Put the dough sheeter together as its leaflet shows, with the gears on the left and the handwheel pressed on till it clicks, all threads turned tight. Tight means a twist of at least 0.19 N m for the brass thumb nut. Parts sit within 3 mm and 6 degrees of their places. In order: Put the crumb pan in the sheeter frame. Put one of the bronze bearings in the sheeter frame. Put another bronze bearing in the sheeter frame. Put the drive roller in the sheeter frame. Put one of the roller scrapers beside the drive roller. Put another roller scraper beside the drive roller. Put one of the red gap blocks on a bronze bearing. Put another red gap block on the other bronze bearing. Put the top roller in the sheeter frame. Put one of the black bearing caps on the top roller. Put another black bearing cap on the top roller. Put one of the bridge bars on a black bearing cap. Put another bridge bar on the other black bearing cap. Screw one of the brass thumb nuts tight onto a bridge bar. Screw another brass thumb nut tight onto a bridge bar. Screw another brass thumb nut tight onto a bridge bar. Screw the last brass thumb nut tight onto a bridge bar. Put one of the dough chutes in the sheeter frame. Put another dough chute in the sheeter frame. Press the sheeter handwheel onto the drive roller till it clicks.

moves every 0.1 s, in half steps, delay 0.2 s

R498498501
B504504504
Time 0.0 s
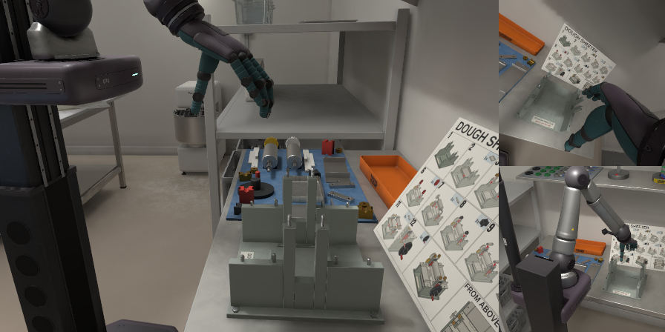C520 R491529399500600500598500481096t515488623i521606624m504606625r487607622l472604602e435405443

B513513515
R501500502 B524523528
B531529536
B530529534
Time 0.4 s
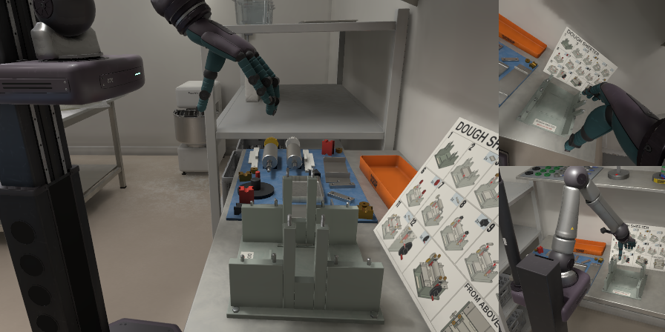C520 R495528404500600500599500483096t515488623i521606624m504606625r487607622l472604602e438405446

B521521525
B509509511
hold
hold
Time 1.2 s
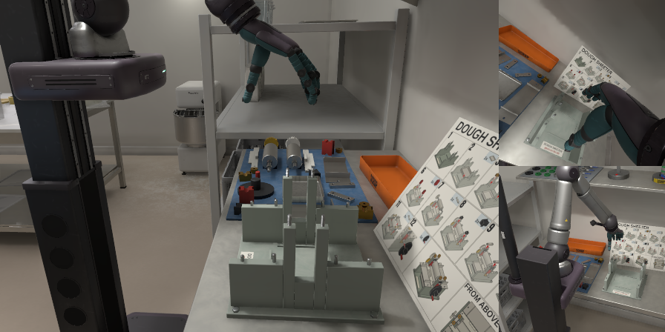C520 R512529422500600500600500492096t515488623i521606624m504606625r487607622l472604602e452405460

hold
hold
R500498500
R507498504498500499500
R519496509495498497500
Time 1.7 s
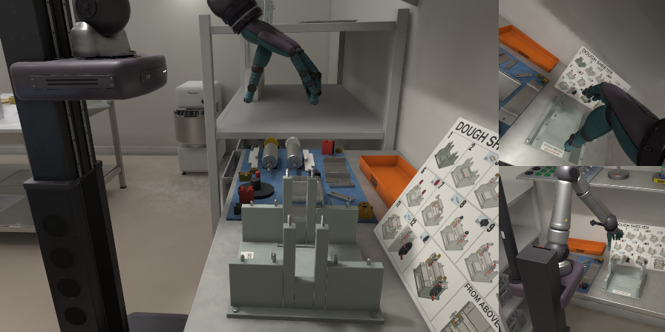C520 R513529422500600500600500492096t515488623i521606624m504606625r487607622l472604602e452405460

R532494517490498495500
R546492526488498493500e499498509
R554490540484498495500e499498509
R558490553484498495500e497498511
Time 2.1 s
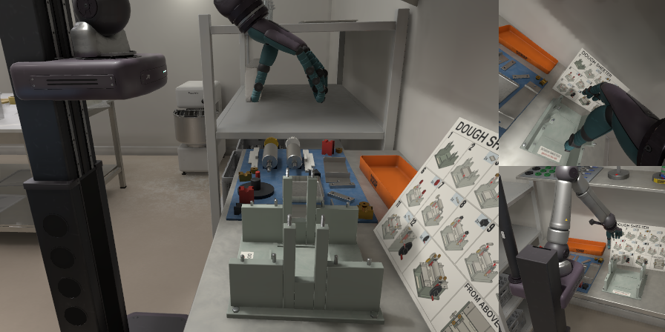C520 R518528424502600496600498493096t515488623i521606624m504606625r487607622l472604602e453405461

R557492568485496498500e498498515
R547496586487496504500e499500517
R536500604489494512500e497498518
R519504624493492519500e498498520
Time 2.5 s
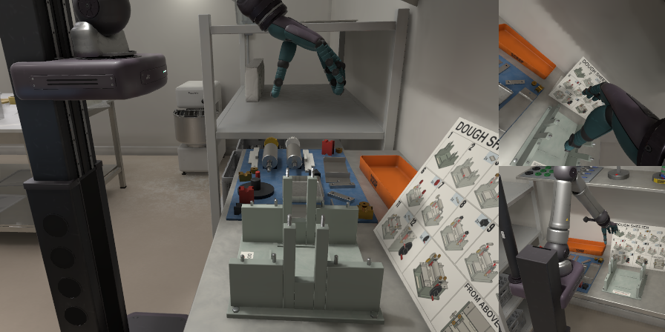C520 R528527434503599487600496495096t515488623i521606624m504606625r487607622l472604602e453405463

R500508638499488523500e498498520
R481510650504484528500e497498518
R464510657509482531500e496498516
R451508655512478534500e498498513
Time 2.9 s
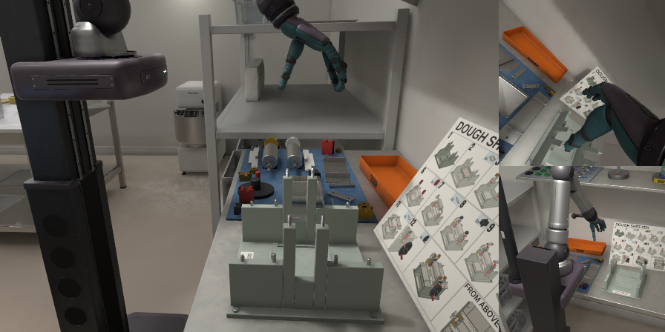C520 R530528456492598484600508501096t515488623i521606624m504606625r487607622l472604602e452405466

R443504647514476533500e497498511
R440500633514476531500e499500509
R444498611514480525500e498500507
R452496584512484519500e499500504
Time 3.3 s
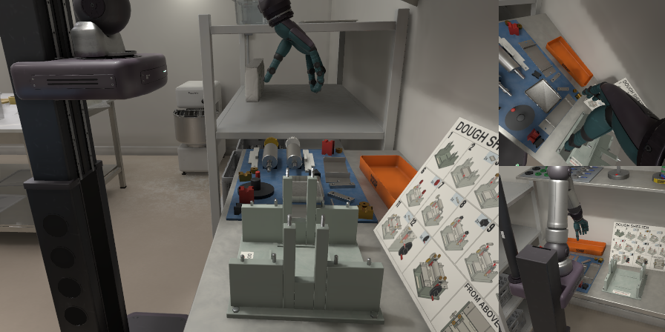C520 R521529481475596488595526514096t515488623i521606624m504606625r487607622l472604602e451405469

R468496552509490514500
R481498527
hold
hold
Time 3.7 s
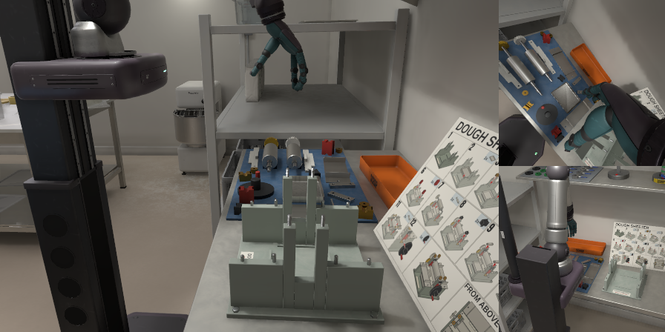C520 R514529493467594491591534523096t515488623i521606624m504606625r487607622l472604602e451404470

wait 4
R497496497
R494496495
hold
hold
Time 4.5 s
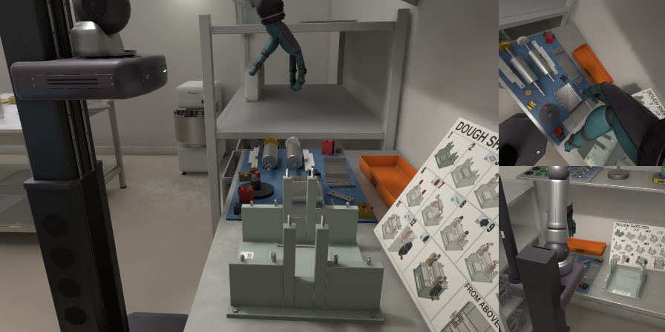C520 R514529493467594491591534523096t515488623i521606624m504606625r487607622l472604602e451404469

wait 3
R498498499
Re496504499
hold
Re487512498
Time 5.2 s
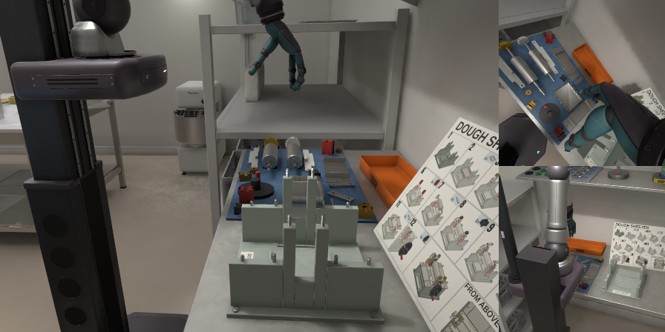C520 R514529493467594491591534523096t515488623i521606624m504606625r487607622l472604602e451404469

Re484514496
Re480518496
Re478520496
Re476522497
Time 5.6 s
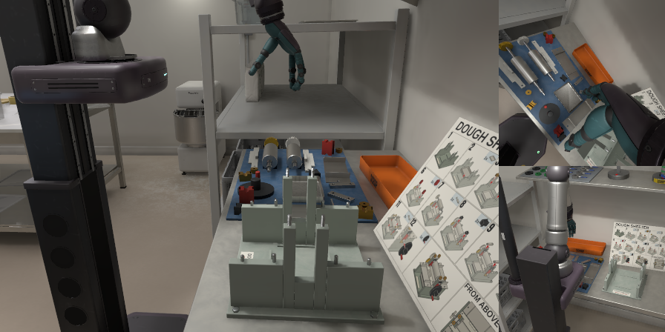C520 R514529493467594491591535523096t515488623i521606624m504606625r487607622l472604602e450406469

Re474524497
R498496499e472528498
Re472530496
Re470534497
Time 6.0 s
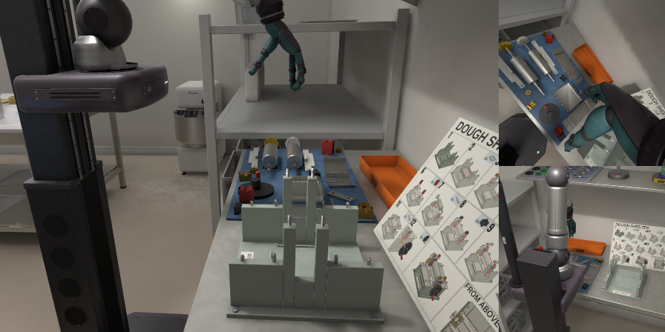C520 R514529493467594491591534523096t515488623i521606624m504606625r487607622l472604602e446409469

Re468538497
Re466540500
Re466544500
Re466546500
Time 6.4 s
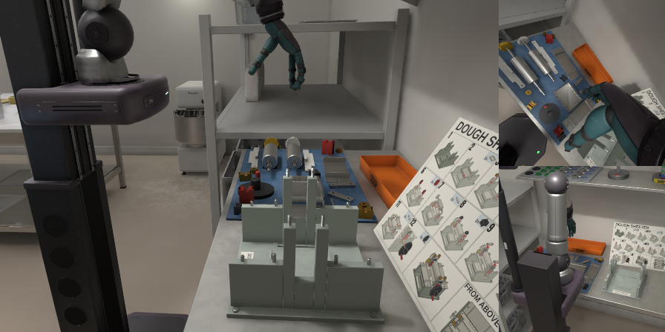C520 R514528493467594491591534523096t515488623i521606624m504606625r487607622l472604602e439416468

Re468548497
Re468548499
Re470548499
Re473550500
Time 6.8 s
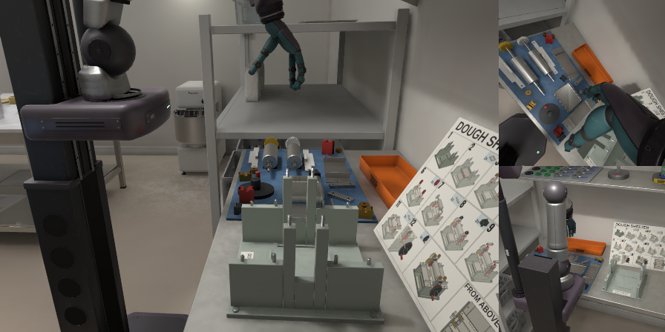C520 R514528493467594491591534523096t515488623i521606624m504606625r487607622l472604602e435422468

Re473550500
Re475552501
Re475552501
Re477552501
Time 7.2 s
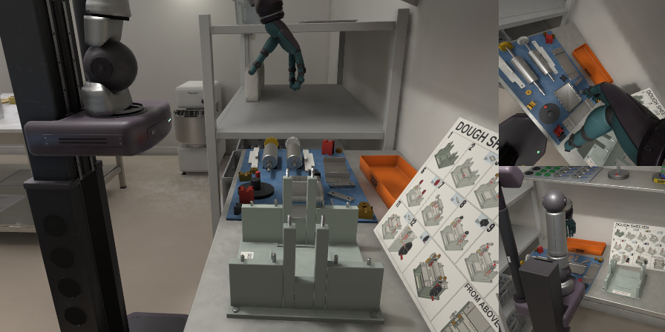C520 R514528493467594491591534523096t515488623i521606624m504606625r487607622l472604602e429432468

Re479552500
Re481552500
Re484552501
Re485552500
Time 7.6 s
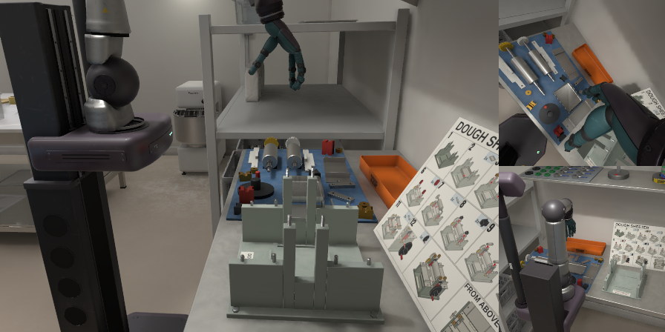C520 R514528493467594491591534523096t515488623i521606624m504606625r487607622l472604602e425441468

Re485552500
Re487552500
Re490552501
Re490552501
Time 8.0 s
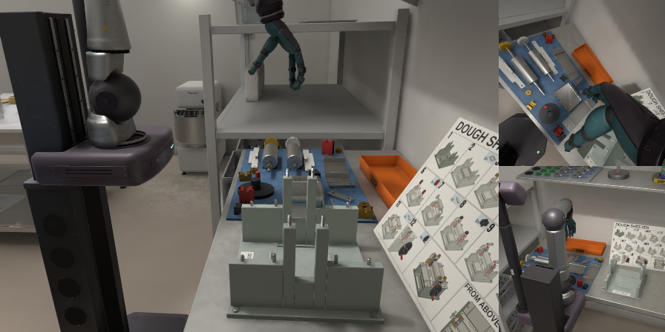C520 R514528493467594491591534523096t515488623i521606624m504606625r487607622l472604602e423450468

Re492552500
Re494552500
R499500498e494552500
Re496552499
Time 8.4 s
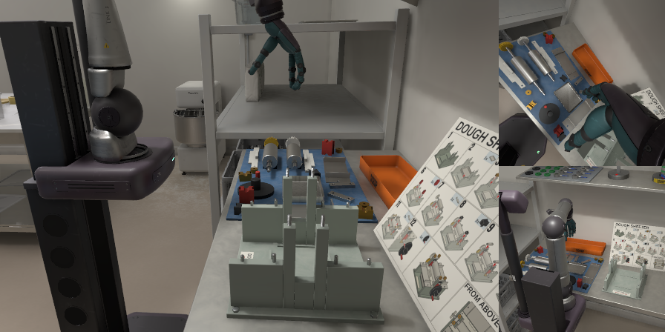C520 R514528493467594491591534523096t515488623i521606624m504606625r487607622l472604602e421458468

Re496552501
Re498548501
R498500499e498540501
Re500534500
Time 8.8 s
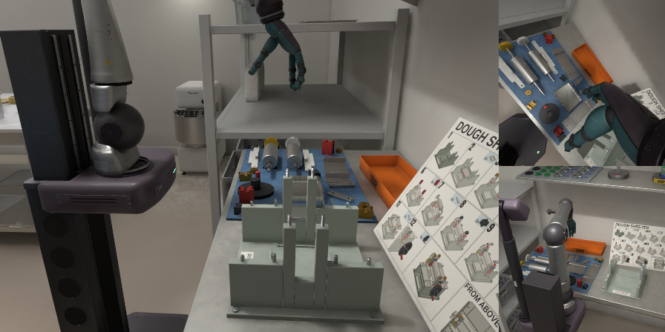C520 R514529493467594491591534523096t515488623i521606624m504606625r487607622l472604602e420465468

Re500528500
Re500526500
hold
Re502518499
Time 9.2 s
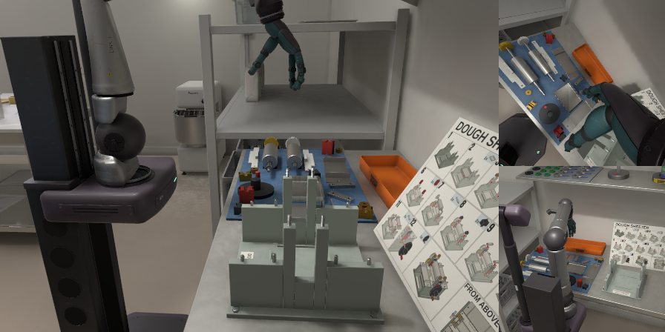C520 R514529493467594491591534523096t515488623i521606624m504606625r487607622l472604602e420471468

hold
hold
hold
hold
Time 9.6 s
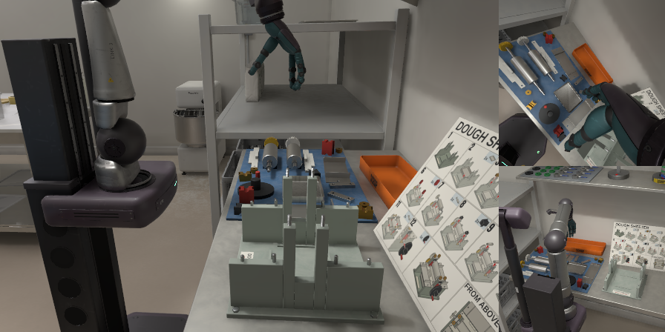C520 R514528493467594491591534523096t515488623i521606624m504606625r487607622l472604602e420475468

R506482498501502498500t500509501i500491501m500490500r500491500l500493504
R516462499501504496500t500512501i500488501m500488500r500488500l500491505
R538450501502510493500t500514501i500487500m500488500r500488500l501491504
R557454501503516489500t500512500i500489500m500488500r500488500l501490504
R572478503504522486500t500512500i500488500m500488500r500488500l500492502
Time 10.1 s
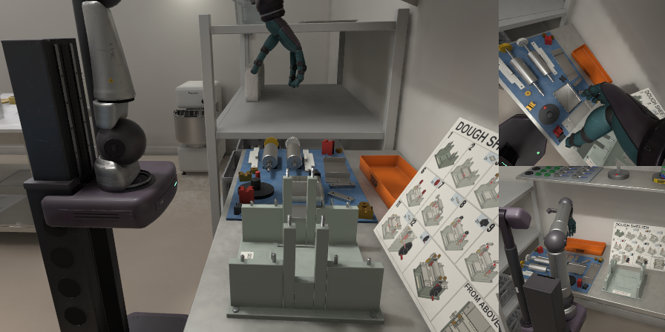C520 R515526493468594492592533522086t515496624i521597626m504598625r488599622l472599605e421475468

R578508503504524484500t500512500i500487500m500488500r500488500l500484501
R568550504502522487500t500512500i500488500m500488500r500488500
R556584504500518487500t500510500i500488500m500488500r500488500l500489500
R542614502499512490500t500509500i500488500m500488500r500488500l500487500
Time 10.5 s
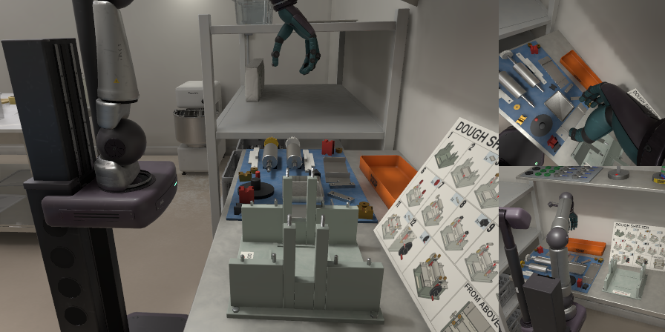C520 R528522494474597497596526511052t515513625i521579625m504581625r488582622l473581609e430475469

R534628500500510492500t500509500i500489500m500488500r500488500l500488500
R529636499500510494500t500510500i500495500m500495500r500495500l500495500
R527636500502510493500t500504500i500496500m500495500r500495500l500498500
R527638500501508491500t500504500l500499500
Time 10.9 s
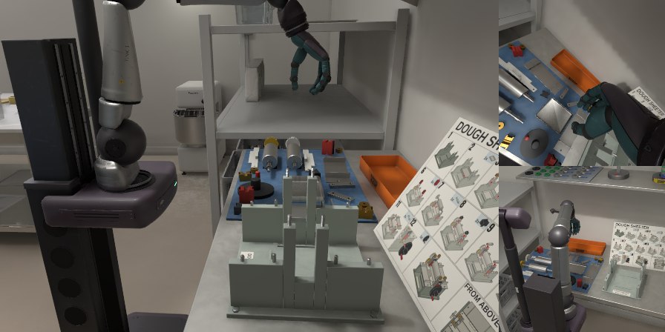C520 R536541494479598499598521503026t515525625i521565626m504566626r488566622l472566609e435476469

R528638502500508492500t500504499i500497499m500498499e555518502
R527636500500508492500t501514496i500493498m500496498
R525632501500510494500t500501500i500501500m500499500
R523620501500508494500i500502501m500500501
